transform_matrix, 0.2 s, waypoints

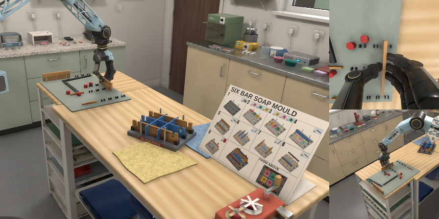R 890 82 68, 4 -2 -100, 93 -36 4, 3, tips 0 -15 176, 30 12 178, 0 12 178, -30 11 178. Camera -442 -1201 681, 77 49 -40, 55 -83 5
matrix: 0.360 0.932 0.037 0.890 0.933 -0.359 -0.017 0.082 -0.002 0.040 -0.999 0.068; gripper: 0.003; thumb: 0.000 -0.015 0.176; index: 0.030 0.012 0.178; middle: 0.000 0.012 0.178; ring: -0.030 0.011 0.178

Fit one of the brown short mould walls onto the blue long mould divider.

matrix: 0.361 0.932 0.032 0.891 0.933 -0.361 -0.017 0.082 -0.004 0.036 -0.999 0.087; gripper: 0.000; thumb: 0.000 0.001 0.169; index: 0.030 0.003 0.175; middle: 0.000 0.004 0.175; ring: -0.030 0.001 0.174
